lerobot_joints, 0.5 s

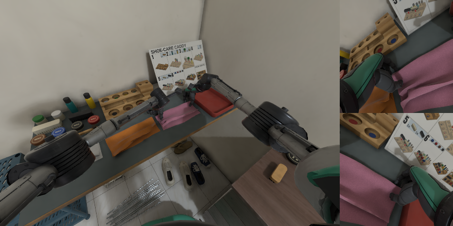R joints 62 26 -47 40 67 -54 -19, 670 -258 15, -8 7 -99, 93 35 -5, 17, tips 15 24 124, 15 69 125, 6 44 74, -10 41 66, -22 39 60. L joints 63 -2 -73 55 24 -74 82, 594 -66 16, -1 -12 -99, -93 -35 6, 17, tips 15 -24 124, 15 -69 125, 6 -43 74, -10 -40 66, -21 -39 60. Torso joints 344. Base. Head -12 42. Camera 98 -18 516, 70 -16 -70, -21 -98 1
{"right_j1.pos": 61.6, "right_j2.pos": 25.8, "right_j3.pos": -46.8, "right_j4.pos": 40.0, "right_j5.pos": 67.4, "right_j6.pos": -54.3, "right_j7.pos": -19.4, "right_grip.pos": 18, "right_thumb_x.pos": 15.0, "right_thumb_y.pos": 24.2, "right_thumb_z.pos": 124.1, "right_index_x.pos": 15.1, "right_index_y.pos": 68.9, "right_index_z.pos": 125.2, "right_middle_x.pos": 5.9, "right_middle_y.pos": 43.5, "right_middle_z.pos": 74.5, "right_ring_x.pos": -10.0, "right_ring_y.pos": 40.7, "right_ring_z.pos": 66.0, "right_little_x.pos": -21.6, "right_little_y.pos": 38.9, "right_little_z.pos": 60.0, "left_j1.pos": 63.3, "left_j2.pos": -1.9, "left_j3.pos": -72.5, "left_j4.pos": 55.5, "left_j5.pos": 24.1, "left_j6.pos": -74.4, "left_j7.pos": 81.6, "left_grip.pos": 17, "left_thumb_x.pos": 14.8, "left_thumb_y.pos": -24.4, "left_thumb_z.pos": 124.1, "left_index_x.pos": 15.2, "left_index_y.pos": -68.9, "left_index_z.pos": 125.1, "left_middle_x.pos": 6.4, "left_middle_y.pos": -43.5, "left_middle_z.pos": 74.3, "left_ring_x.pos": -9.8, "left_ring_y.pos": -40.3, "left_ring_z.pos": 65.9, "left_little_x.pos": -21.3, "left_little_y.pos": -39.2, "left_little_z.pos": 59.5, "t1.pos": 344.4, "forward.pos": 0.0, "left.pos": 0.0, "turn_left.pos": 0.0, "pan.pos": -12.1, "tilt.pos": 41.9}

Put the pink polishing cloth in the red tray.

{"right_j1.pos": 62.1, "right_j2.pos": 24.9, "right_j3.pos": -46.6, "right_j4.pos": 37.8, "right_j5.pos": 67.9, "right_j6.pos": -54.3, "right_j7.pos": -20.6, "right_grip.pos": 18, "right_thumb_x.pos": 14.9, "right_thumb_y.pos": 25.5, "right_thumb_z.pos": 124.1, "right_index_x.pos": 15.3, "right_index_y.pos": 68.9, "right_index_z.pos": 125.3, "right_middle_x.pos": 6.3, "right_middle_y.pos": 43.6, "right_middle_z.pos": 74.2, "right_ring_x.pos": -10.0, "right_ring_y.pos": 40.9, "right_ring_z.pos": 66.0, "right_little_x.pos": -21.1, "right_little_y.pos": 38.7, "right_little_z.pos": 59.3, "left_j1.pos": 64.9, "left_j2.pos": -1.6, "left_j3.pos": -75.4, "left_j4.pos": 55.0, "left_j5.pos": 26.7, "left_j6.pos": -73.4, "left_j7.pos": 82.9, "left_grip.pos": 18, "left_thumb_x.pos": 14.9, "left_thumb_y.pos": -24.7, "left_thumb_z.pos": 124.2, "left_index_x.pos": 15.0, "left_index_y.pos": -69.3, "left_index_z.pos": 125.2, "left_middle_x.pos": 6.3, "left_middle_y.pos": -43.4, "left_middle_z.pos": 74.7, "left_ring_x.pos": -9.8, "left_ring_y.pos": -40.3, "left_ring_z.pos": 65.8, "left_little_x.pos": -21.0, "left_little_y.pos": -39.2, "left_little_z.pos": 59.5, "t1.pos": 343.4, "forward.pos": 0.0, "left.pos": -0.1, "turn_left.pos": 0.0, "pan.pos": -12.2, "tilt.pos": 41.9}
